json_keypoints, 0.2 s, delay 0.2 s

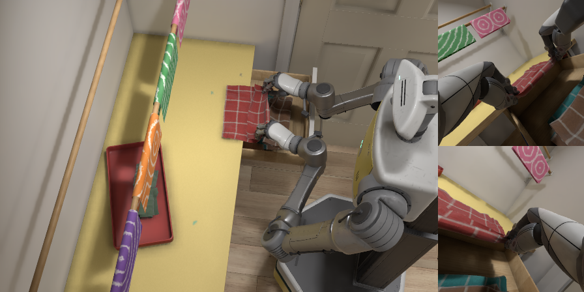R 465 -370 779, 58 -14 -80, 78 -19 60, 0, tips 17 44 135, 25 57 137, 7 57 136, -11 51 131. L 440 -185 781, 56 -20 -80, -76 26 -60, 0, tips 17 -40 135, 29 -52 135, 6 -57 137, -12 -52 131. Base. Camera 349 768 2441, 12 -46 -88, -97 -26 0
{"right": {"points": [395.6, -353.4, 875.7, 457.3, -368.3, 773.4, 472.9, -372.1, 785.3], "thumb": [17.5, 44.2, 134.6], "index": [24.9, 57.5, 136.7], "middle": [7.4, 57.4, 136.3], "ring": [-11.2, 51.2, 131.2]}, "left": {"points": [372.5, -161.3, 877.7, 432.6, -182.1, 775.5, 447.8, -187.3, 787.4], "thumb": [16.7, -40.1, 135.2], "index": [28.9, -52.1, 135.0], "middle": [6.3, -57.4, 137.1], "ring": [-11.5, -52.0, 131.5]}, "base": [0.0, 0.0, 0.000]}

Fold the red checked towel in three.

{"right": {"points": [401.6, -358.5, 887.7, 451.2, -370.0, 778.5, 468.1, -373.8, 788.5], "thumb": [20.8, 73.1, 121.2], "index": [20.5, 36.5, 127.7], "middle": [6.1, 47.1, 131.3], "ring": [-11.2, 51.9, 131.3]}, "left": {"points": [377.6, -166.8, 888.8, 425.5, -182.7, 779.5, 442.1, -188.0, 789.3], "thumb": [20.6, -72.5, 121.2], "index": [20.8, -38.0, 129.1], "middle": [5.6, -44.4, 131.2], "ring": [-11.5, -51.2, 131.1]}, "base": [0.1, 0.0, 0.000]}
